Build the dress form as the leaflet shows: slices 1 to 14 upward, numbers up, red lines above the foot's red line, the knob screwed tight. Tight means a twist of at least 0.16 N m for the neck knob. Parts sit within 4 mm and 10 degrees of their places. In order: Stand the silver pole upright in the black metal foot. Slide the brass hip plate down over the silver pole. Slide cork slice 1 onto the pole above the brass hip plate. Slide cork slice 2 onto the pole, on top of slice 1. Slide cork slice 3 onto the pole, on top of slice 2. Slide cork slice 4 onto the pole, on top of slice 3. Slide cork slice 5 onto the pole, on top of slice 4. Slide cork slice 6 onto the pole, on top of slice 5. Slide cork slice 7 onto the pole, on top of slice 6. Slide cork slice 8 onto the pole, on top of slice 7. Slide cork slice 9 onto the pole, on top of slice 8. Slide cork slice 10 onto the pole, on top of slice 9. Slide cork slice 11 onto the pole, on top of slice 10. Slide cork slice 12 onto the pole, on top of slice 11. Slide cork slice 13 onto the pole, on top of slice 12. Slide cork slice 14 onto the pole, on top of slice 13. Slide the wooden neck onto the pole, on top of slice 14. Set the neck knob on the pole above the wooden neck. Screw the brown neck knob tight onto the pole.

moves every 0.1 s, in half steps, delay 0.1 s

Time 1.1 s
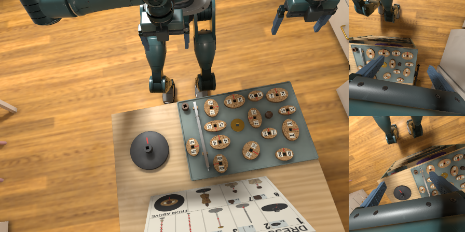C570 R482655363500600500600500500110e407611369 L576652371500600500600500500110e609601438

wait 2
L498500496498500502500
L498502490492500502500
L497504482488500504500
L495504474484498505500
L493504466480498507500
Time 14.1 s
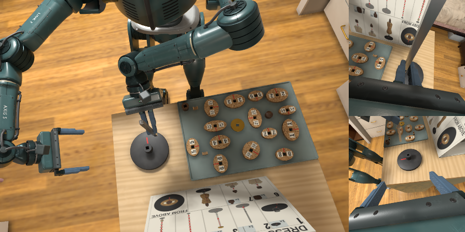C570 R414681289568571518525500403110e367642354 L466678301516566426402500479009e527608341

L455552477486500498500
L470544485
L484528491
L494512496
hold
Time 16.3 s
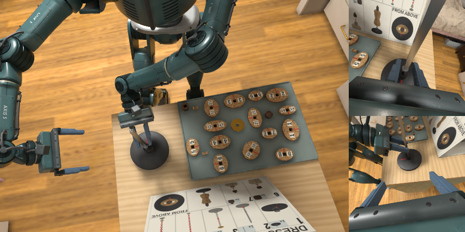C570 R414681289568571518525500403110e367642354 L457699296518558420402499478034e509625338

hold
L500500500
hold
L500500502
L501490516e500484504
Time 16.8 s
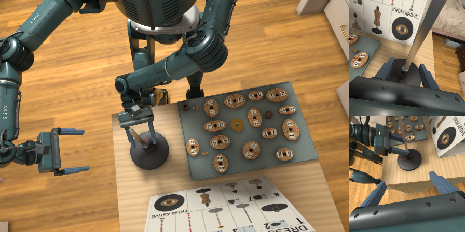C570 R414681289568571518525500403110e367642354 L457699296518558420402499478062e509625338

L505480530502504500500
L521474543506518500500
L540474547512534500500
L557482544524550501500
L563492538536560497500e657446521
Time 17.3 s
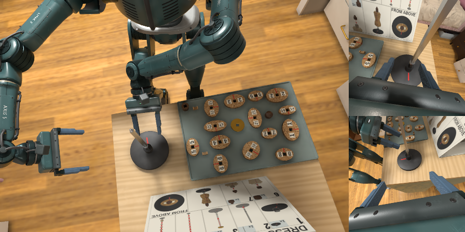C570 R414681289568571518525500403110e367642354 L463694306503563422400500496062e518617339

L567498532544564491500e653446541
L569500526544564487500e630454552
L561502522538556487500e586452553
L554502516530548487500e545452545
L552502512525544485500e537476533
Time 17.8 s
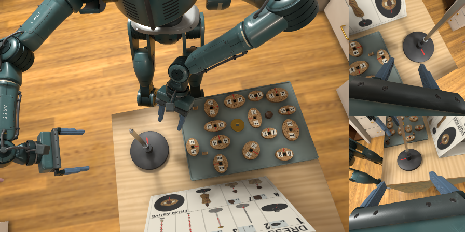C570 R414681289568571518525500403110e367642354 L480693314475587457413499550062e553603349

L556506512523546483500e561520520
L564510514521550483500e580558513
L574512514517554483500e588578517
L594516515510562486500e593582535
L610522516504564494500e598578559
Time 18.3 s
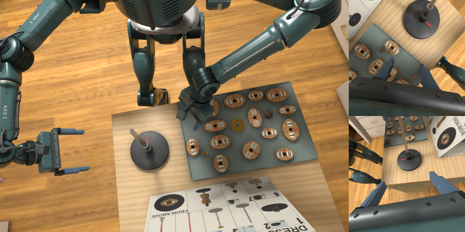C570 R414681289568571518525500403110e367642354 L498695317475596484444499583062e570611355

L614526514496552512500e605586587
L610530510489534530500e600584611
L606534507485516544500
L596534505484504552500
L580536503486500548500
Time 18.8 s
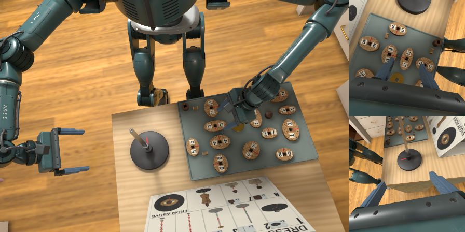C570 R414681289568571518525500403110e367642354 L527702319450585487474499597062e597633380

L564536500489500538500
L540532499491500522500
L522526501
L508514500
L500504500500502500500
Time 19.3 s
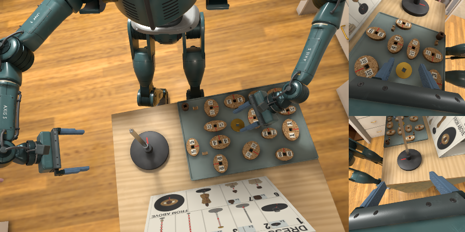C570 R414681289568571518525500403110e367642354 L540710319431570480473501596062e602640394

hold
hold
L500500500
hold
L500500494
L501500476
